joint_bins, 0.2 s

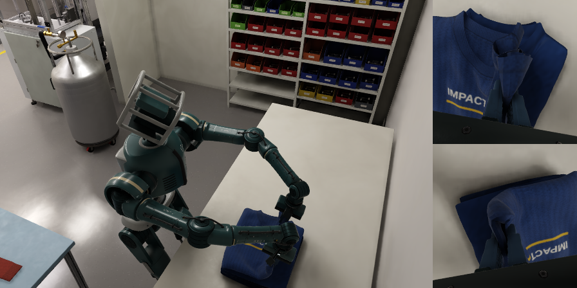R joints 90 7 -106 41 109 -91 -59, 574 -104 949, -22 0 -98, -98 -1 22, 9. L joints 91 12 -104 51 108 -89 -52, 557 107 950, -22 -1 -98, 98 1 -22, 8. Torso joints 431. Base. Camera 734 -873 2156, -34 70 -63, 91 42 -3

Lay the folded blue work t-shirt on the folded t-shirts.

126 129 128 130 126 131 128 15 127 128 128 128 126 130 128 12 128 128 128 128
